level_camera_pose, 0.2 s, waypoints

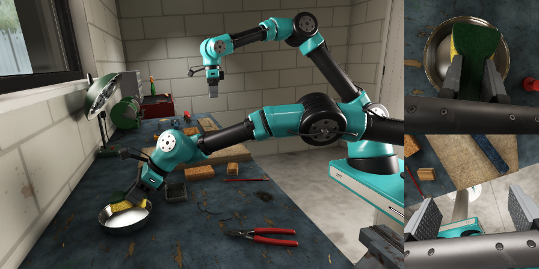R 42 142 1097, 0 100 0, 3 0 100, 94. L -225 354 623, -71 70 -12, -17 0 98, 27. Camera 441, -2 29 96, 100 8 0
R510536524500600500503500600094 L444588406429570488483500598027

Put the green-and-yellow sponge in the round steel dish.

R511535524 L442589406429569488483499598024
